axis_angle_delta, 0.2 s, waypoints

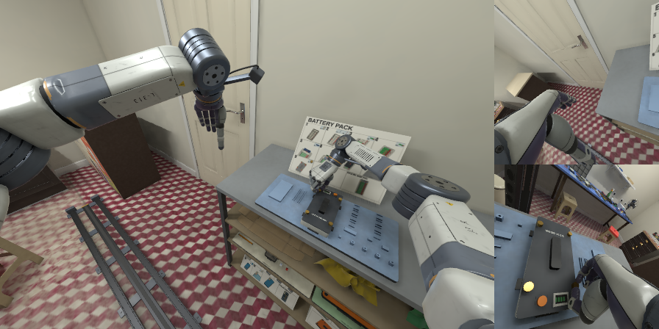R 572 -442 40, 0 -1 -100, -18 98 -1, 2, tips 18 34 106, 18 58 108, 6 44 67, -10 40 60, -21 40 54. L 589 -39 341, 0 0 -100, -100 0 0, 96, tips 15 12 123, 21 -106 124, 4 -106 125, -13 -107 122, -28 -104 102. Base. Camera 135 -19 557, 79 -18 -58, -23 -97 0

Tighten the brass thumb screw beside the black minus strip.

right position: 0.1 -0.2 0.0; rotation: 0.02 0.00 -1.00 29.7; gripper: 0.0; thumb: 0.0 0.4 -0.1; index: 0.1 -0.6 -0.3; middle: 0.0 0.0 -0.3; ring: 0.0 0.0 -0.1; little: 0.0 0.1 -0.2
left position: 0.0 -0.1 0.0; rotation: 0.91 0.40 0.09 0.1
base: 0.0 0.0 0.0
